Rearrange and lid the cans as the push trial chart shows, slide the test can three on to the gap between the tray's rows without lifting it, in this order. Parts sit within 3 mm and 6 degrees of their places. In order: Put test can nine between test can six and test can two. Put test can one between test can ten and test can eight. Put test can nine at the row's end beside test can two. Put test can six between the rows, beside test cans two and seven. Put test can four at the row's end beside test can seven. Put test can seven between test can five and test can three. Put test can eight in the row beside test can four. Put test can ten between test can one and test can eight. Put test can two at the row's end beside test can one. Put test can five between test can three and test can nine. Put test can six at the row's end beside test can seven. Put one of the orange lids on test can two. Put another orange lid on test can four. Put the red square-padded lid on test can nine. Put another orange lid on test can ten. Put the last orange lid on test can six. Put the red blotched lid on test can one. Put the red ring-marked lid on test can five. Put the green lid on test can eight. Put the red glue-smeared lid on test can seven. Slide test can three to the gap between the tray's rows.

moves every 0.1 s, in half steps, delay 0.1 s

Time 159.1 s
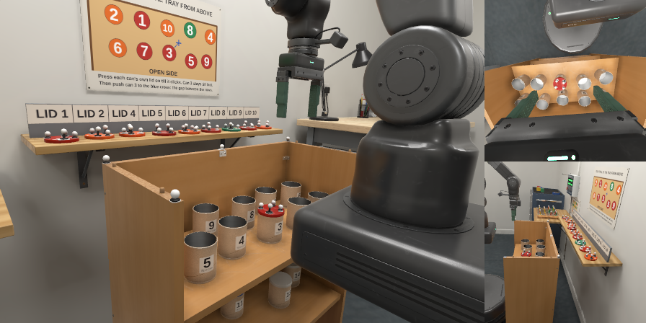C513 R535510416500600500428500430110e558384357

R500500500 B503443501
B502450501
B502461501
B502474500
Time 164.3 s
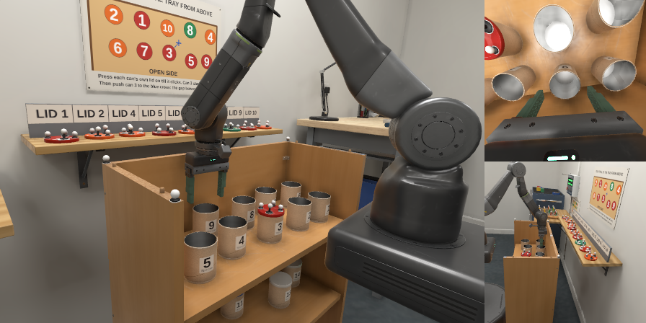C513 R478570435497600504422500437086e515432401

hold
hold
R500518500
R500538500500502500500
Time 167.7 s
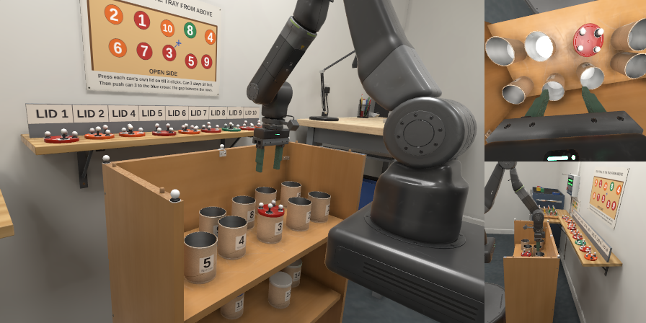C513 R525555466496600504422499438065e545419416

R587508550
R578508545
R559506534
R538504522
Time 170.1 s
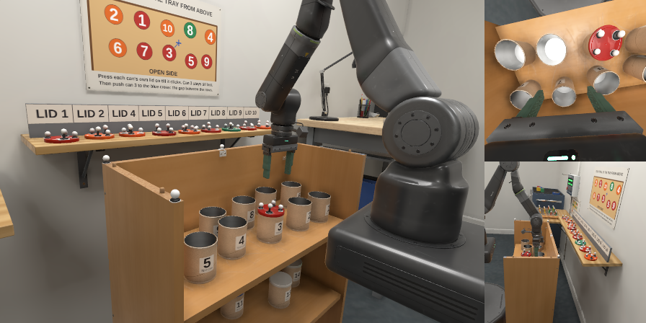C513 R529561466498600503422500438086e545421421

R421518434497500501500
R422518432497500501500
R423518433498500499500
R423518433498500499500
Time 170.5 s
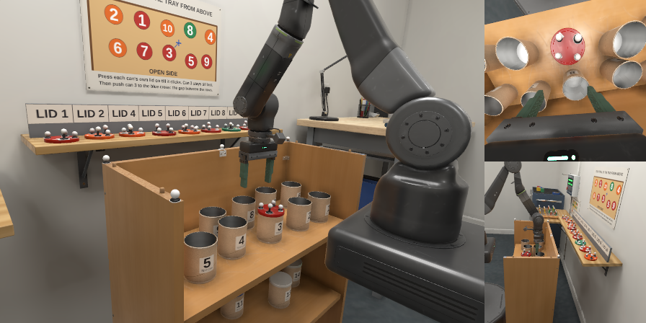C513 R511564452499600502422500438086e533424414

R423516433497500501500
R423514433496500500500
R429512439
R437508445
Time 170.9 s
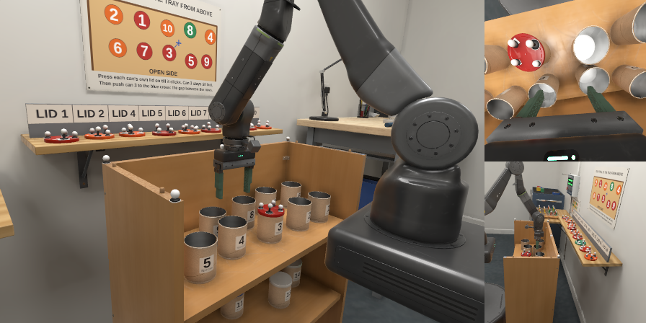C513 R495568438500600501422500438086e523427405

R454504460
R469502473
R485500487
hold
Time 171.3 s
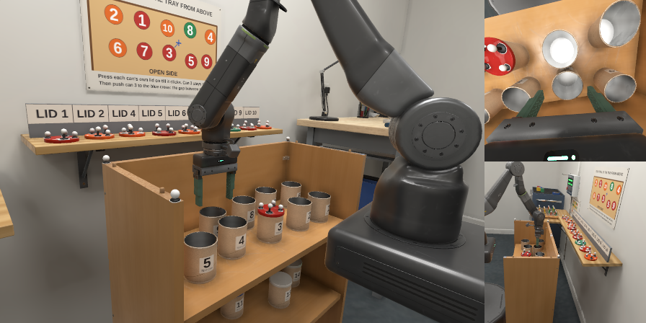C513 R484570429500600500422500438086e517430399

hold
hold
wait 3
R503498502
hold
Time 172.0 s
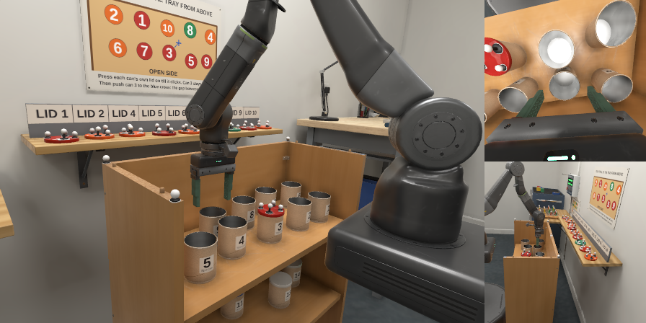C513 R483570429500600500422500438086e517430399

hold
hold
R503520499
R503540499500498500500
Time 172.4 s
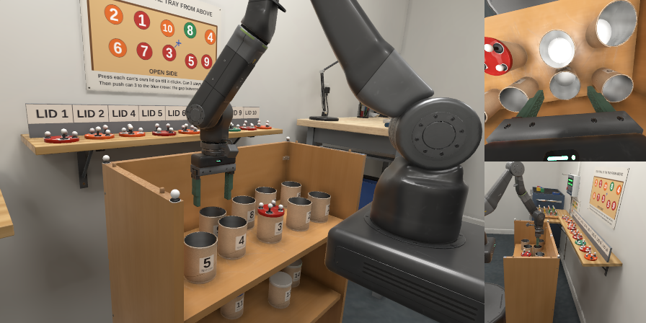C513 R483570429500600500422500438086e517430399

R503550499
R500548500
R501538498
R503524499
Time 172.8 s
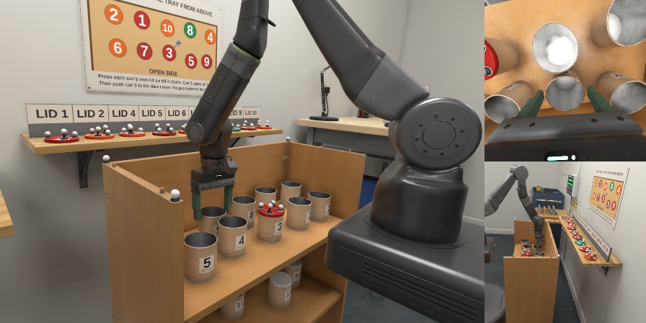C513 R483581429500600500422500437086e510436402

R503510499
R502502501
hold
R502498501500500500479
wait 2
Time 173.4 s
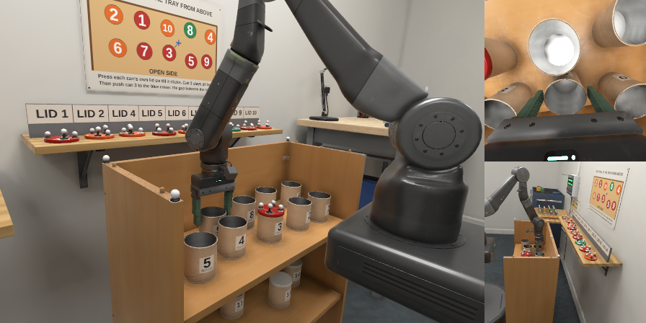C513 R484583429500600500422500437086e508439403

hold
R501500498
hold
R503492499500500500493
R505478503500500500504
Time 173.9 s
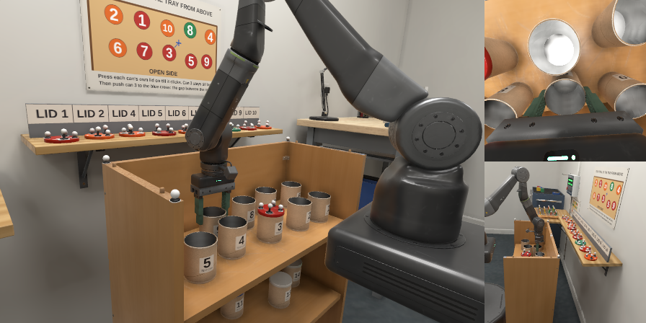C513 R484583429500600500422500437070e508439403

R512456511
R519434523
R528418532
R534410538
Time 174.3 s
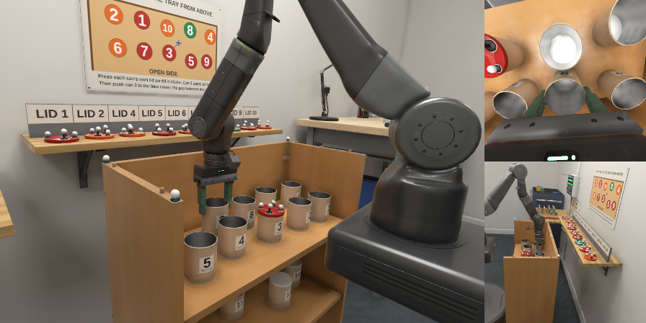C513 R486574431500600500422500437070e515433402

R546416545
R558428552
R570446559
R580464562
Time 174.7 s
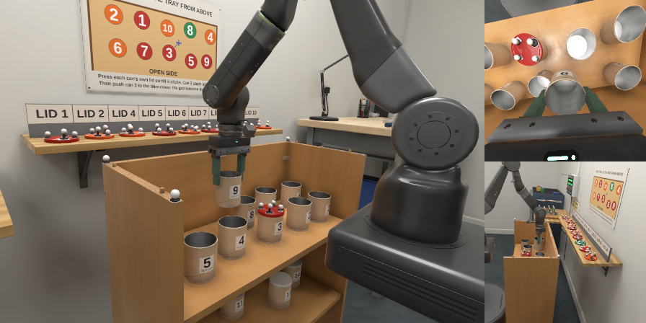C513 R495557441500600500422499437070e530421403

R586480563
R588492564
R589500563
R590506564
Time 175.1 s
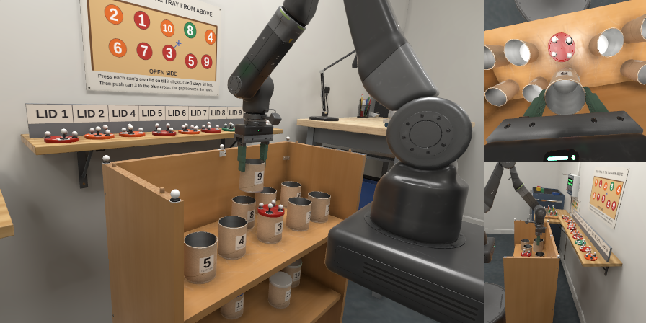C513 R512552454499600499422499437070e541418409

R590510564
R590514561
R584516558
R579518555
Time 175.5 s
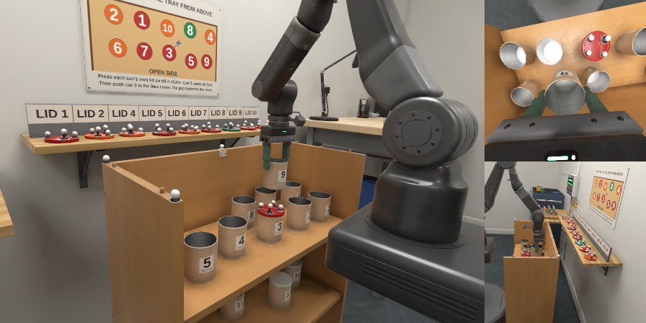C513 R531554468499600499422499437070e549419419

R565516544
R545512530
R525506517
R510504506
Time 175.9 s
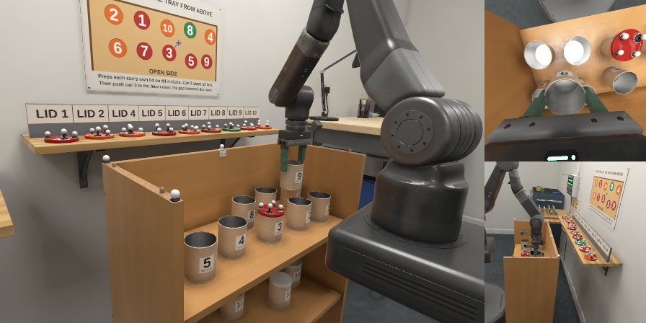C513 R545557478500600499422499437070e554421427

hold
hold
R501498498
hold
R501502498
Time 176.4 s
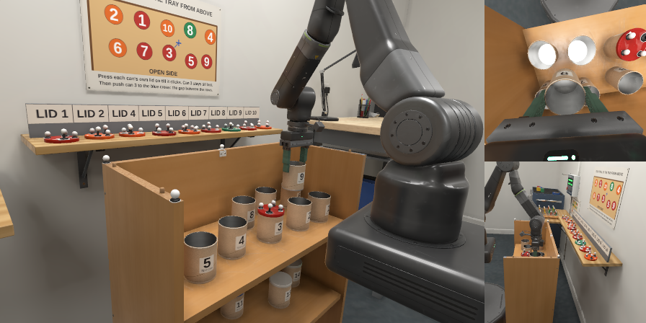C513 R546558479500600500422500437070e555422428

R499520497
R499542497
R499566497
R501582498
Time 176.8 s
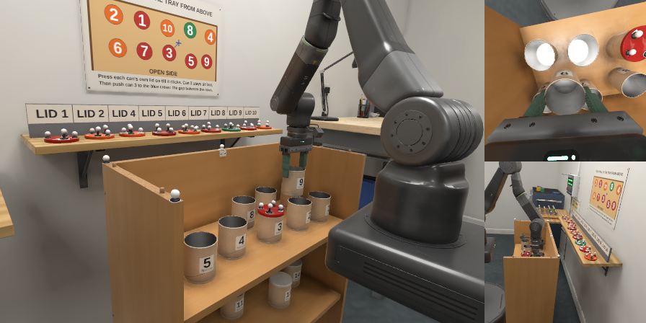C513 R546564479500600500422500437070e553424431

R501580498
R501568498
R501546498
R501526498502500501516
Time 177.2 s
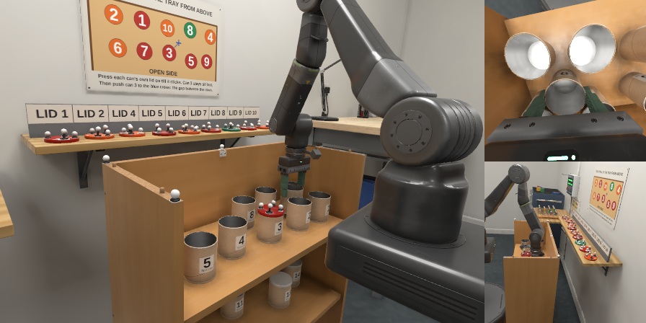C513 R546580478500600500422500437070e547435442

R501510498
hold
hold
hold
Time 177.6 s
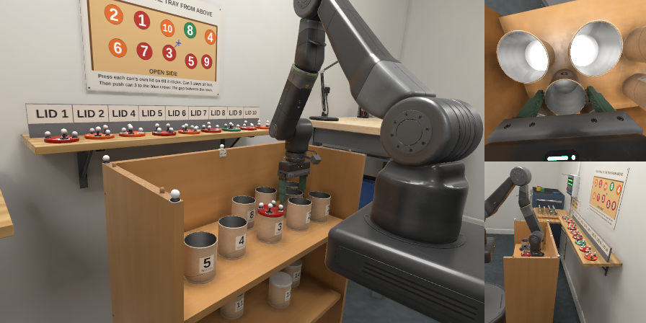C513 R546583478500600500422500437086e546438445

hold
hold
hold
R498498496
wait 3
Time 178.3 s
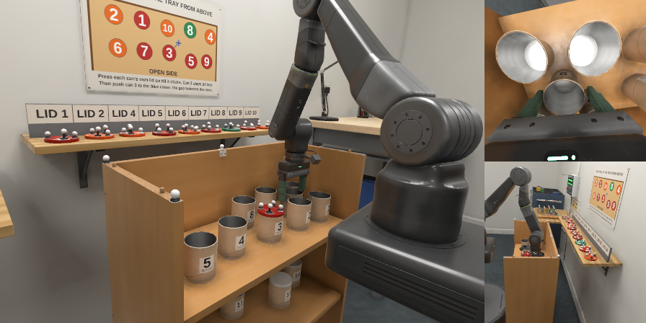C513 R546583478500600500422500437086e546438444

R502486497
R506470494
R512454486
R523450481500498500493
R540456475502494501500
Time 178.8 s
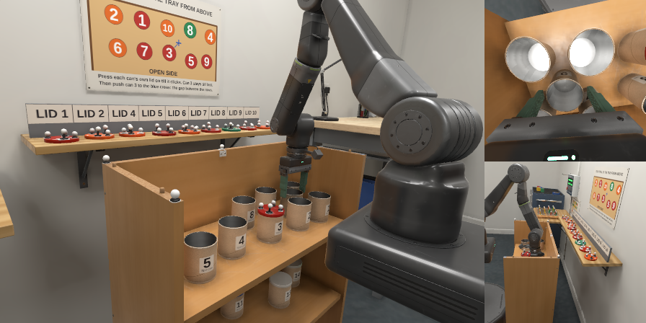C513 R547577477500600500422500437086e548433441

R558470476505492503500
R570480483504492505500
R574488492504492505500
R560494500503494502500
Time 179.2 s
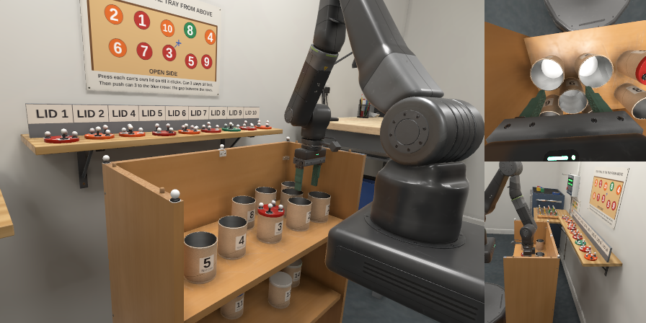C513 R558570473497600503426500433079e557426436

R540496502
R521498500
hold
hold
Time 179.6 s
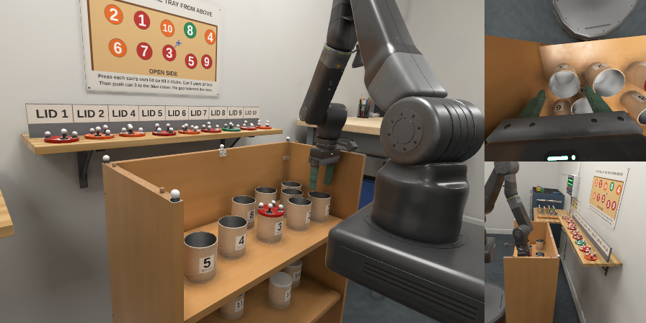C513 R568569473496600504427500431079e564425437

hold
R498520499500498500500
R500540500
R500552500
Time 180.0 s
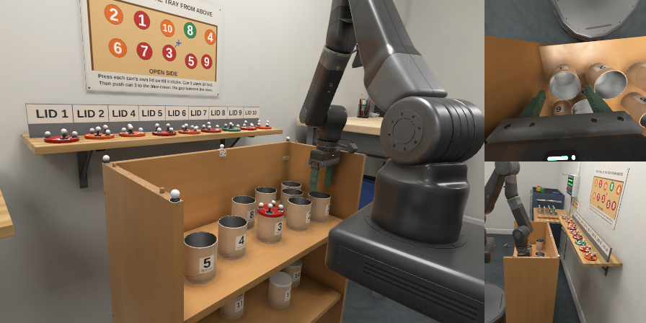C513 R568572473496600504428500431079e563426438

R500548500
R498538499
R500524500
R501510498
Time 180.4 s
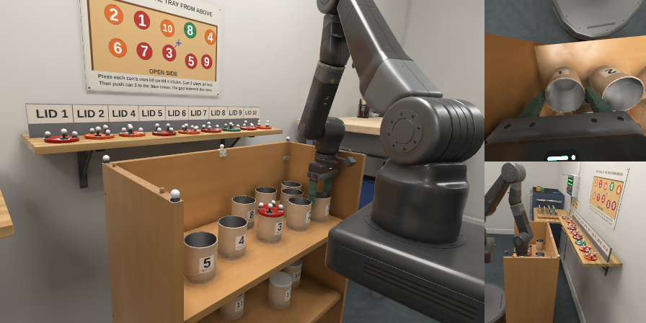C513 R568582473496600504428500431079e561434446

R501502498
hold
R499498497500500500486
hold
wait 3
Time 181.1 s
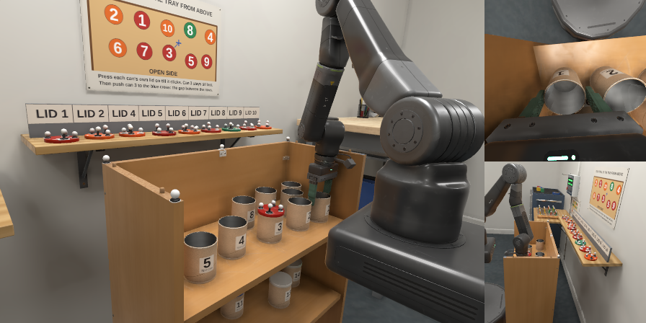C513 R568583473496600504428500431079e560435448

hold
R500496500
R500484500500500500492
R499464497
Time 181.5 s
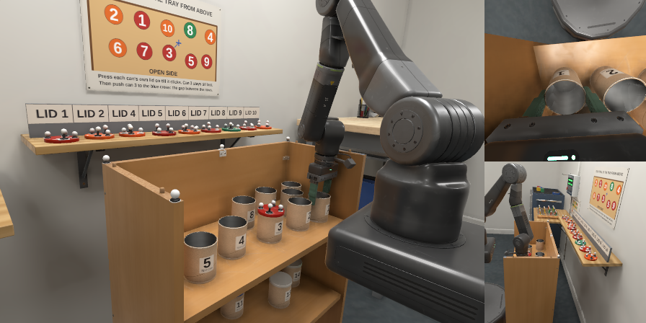C513 R568582473496600503428500431070e560435447

R498438492
R493416489
R485404478
R475406467
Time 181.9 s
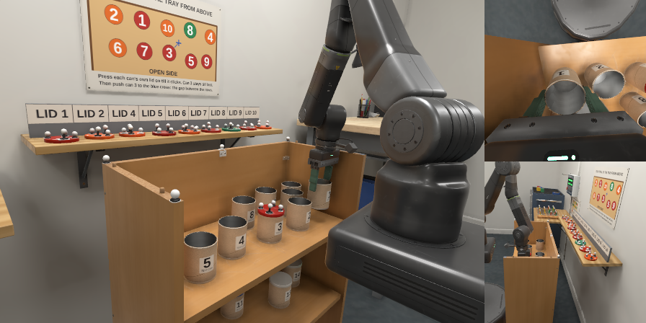C513 R566568472496600504428500431070e563426437

R464424458500500500504
R448446454
R426464453
R410474453
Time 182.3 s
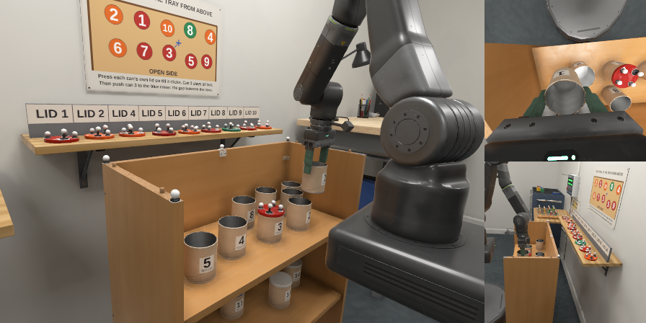C513 R557553463497600504428500431070e563414418

R400484454
R396490456
R394494460
R393498461
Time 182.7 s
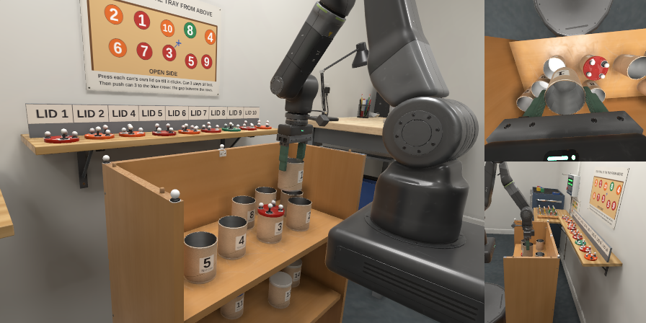C513 R536550454497600504428501431070e556412408

R392502463
R392504463
R394506464
R393510466
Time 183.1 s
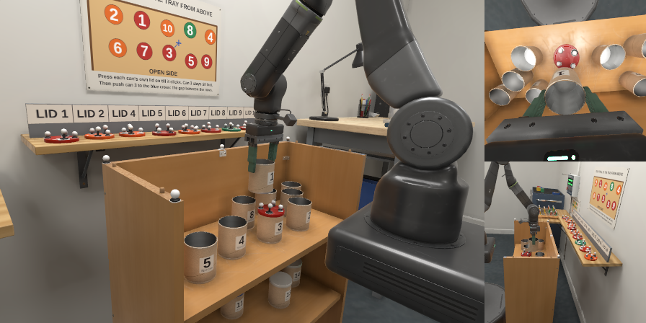C513 R513551446497600504428501431070e546414403

R393516466
R395518465
R402520466
R413522471
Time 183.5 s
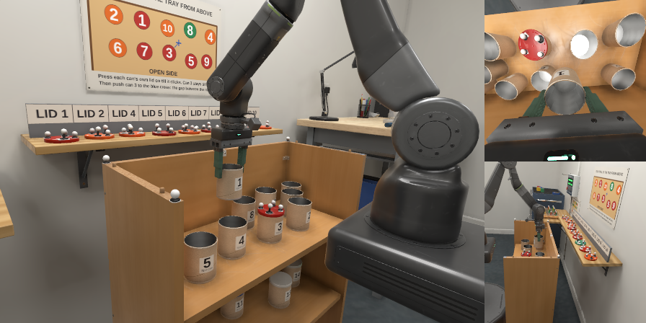C513 R491554439497600504428500431070e533419400

R436520479
R457514487
R481506493
R495500497
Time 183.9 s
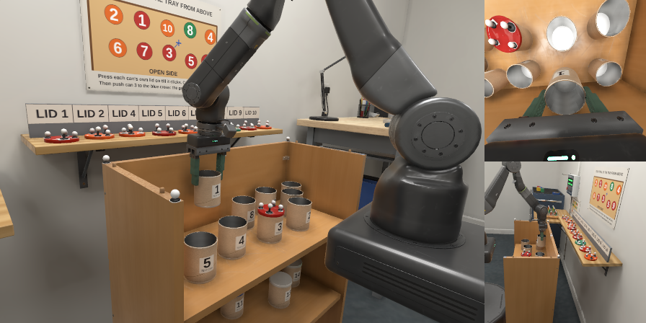C513 R478558435497600504428500431070e524424398

hold
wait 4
R503500502
hold
hold
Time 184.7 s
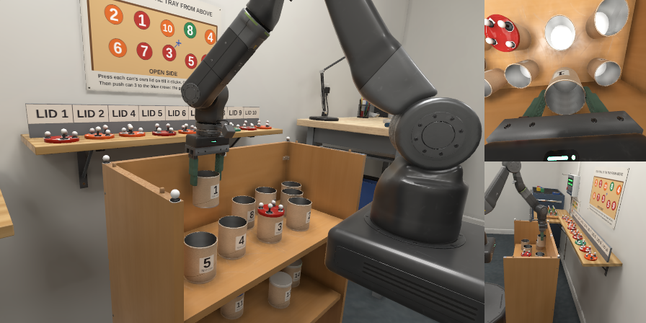C513 R478558435496600504428500431070e523425398

hold
R503518499
R503542499
R503568499
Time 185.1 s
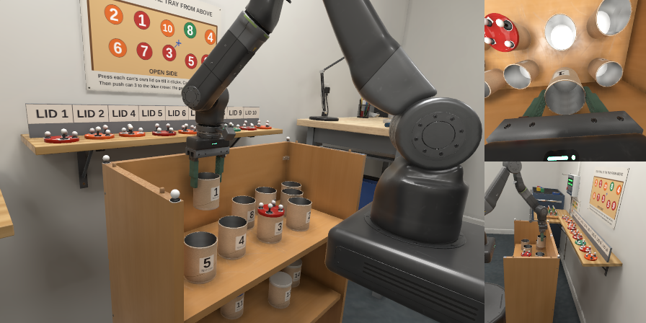C513 R478561435496600504428500431070e522425399

R500582500
R500580500
R503568499
R503546499
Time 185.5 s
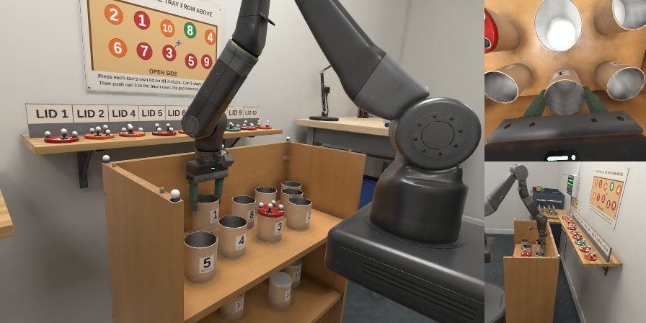C513 R478577435497600504428500431070e512435403

R503528499500500500516
hold
hold
hold
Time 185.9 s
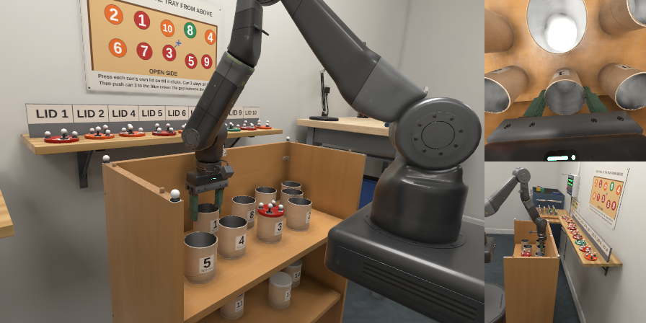C513 R478583435497600504428500431070e508440405

hold
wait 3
R502484501
R502466501500504500500
R508444502500514500500
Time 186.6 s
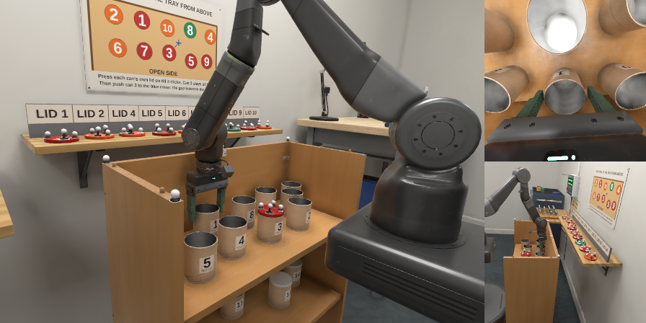C513 R478582435497600504428500431086e508439404

R513430505500524500500
R522428510500530500500
R532434516498536499500
R545450526497538501500
